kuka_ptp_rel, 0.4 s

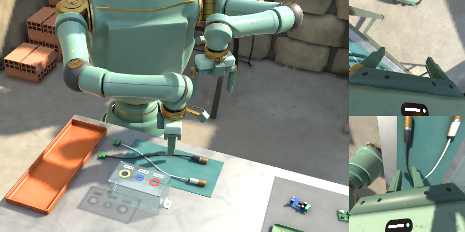R joints 97 9 -78 70 -142 122 -56, 585 -33 35, -1 0 -100, 96 -29 -1, 27. L joints 119 36 -89 112 144 -116 116, 458 129 126, 0 0 -100, 0 100 0, 110. Torso joints 217. Camera 1589 -374 965, -75 26 -61, 29 96 5

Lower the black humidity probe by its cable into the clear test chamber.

R: PTP_REL {A1 0.97, A2 0.10, A3 -1.68, A4 -0.39, A5 2.47, A6 -1.43, A7 1.86}
